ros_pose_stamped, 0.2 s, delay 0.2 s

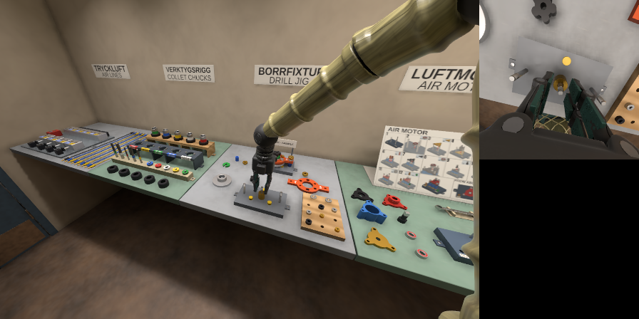R 673 -120 84, 0 0 -100, -38 -92 0, 31. Base. Head -2 31. Camera 140 -4 536, 86 -4 -51, -4 -100 0
pose: {position: {x: 0.6733, y: -0.1201, z: 0.0838}, orientation: {x: 0.981, y: -0.196, z: 0.000, w: 0.002}}
gripper: {position: 0.0311}
base: {forward: 0.0000, left: 0.0000, turn_left: 0.000}
head: {pan: -0.042, tilt: 0.538}

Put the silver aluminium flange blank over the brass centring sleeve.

pose: {position: {x: 0.7213, y: -0.0603, z: 0.1131}, orientation: {x: 0.980, y: -0.197, z: -0.004, w: 0.001}}
gripper: {position: 0.0601}
head: {pan: -0.040, tilt: 0.538}
